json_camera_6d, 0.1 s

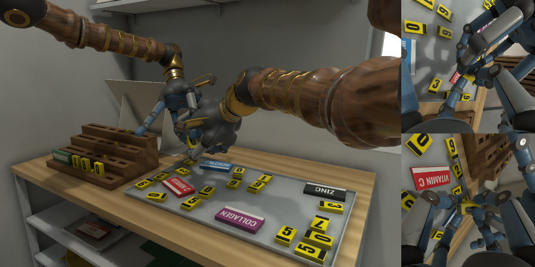R -17 24 782, -45 42 79, 31 -76 57, 42, tips 0 -31 178, 31 -2 178, -2 31 178, -33 2 178. L -31 8 800, 24 91 -35, 46 -42 -78, 11, tips 0 16 179, 146 0 158, 0 -15 179, -144 0 159. Base. Camera 377, -2 -96 -28
{"right": {"position": [-0.017, 0.024, 0.782], "rotation": [-0.837, -0.505, -0.210, 0.312, -0.757, 0.575], "gripper": 0.042, "thumb": [0.000, -0.031, 0.178], "index": [0.031, -0.002, 0.178], "middle": [-0.002, 0.031, 0.178], "ring": [-0.033, 0.002, 0.178]}, "left": {"position": [-0.031, 0.008, 0.800], "rotation": [0.856, -0.026, 0.516, 0.458, -0.422, -0.782], "gripper": 0.011, "thumb": [0.000, 0.016, 0.179], "index": [0.146, 0.000, 0.158], "middle": [0.000, -0.015, 0.179], "ring": [-0.144, 0.000, 0.159]}, "base": [0.000, 0.000, 0.000]}

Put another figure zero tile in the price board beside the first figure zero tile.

{"right": {"position": [-0.018, 0.023, 0.782], "rotation": [-0.837, -0.505, -0.211, 0.312, -0.757, 0.574], "gripper": 0.045, "thumb": [0.000, -0.031, 0.178], "index": [0.032, -0.001, 0.178], "middle": [-0.002, 0.032, 0.178], "ring": [-0.034, 0.001, 0.178]}, "left": {"position": [-0.032, 0.008, 0.799], "rotation": [0.856, -0.027, 0.516, 0.458, -0.422, -0.782], "gripper": 0.007, "thumb": [0.000, 0.017, 0.179], "index": [0.145, 0.000, 0.158], "middle": [0.000, -0.011, 0.179], "ring": [-0.146, 0.000, 0.158]}, "base": [0.000, 0.000, 0.000]}
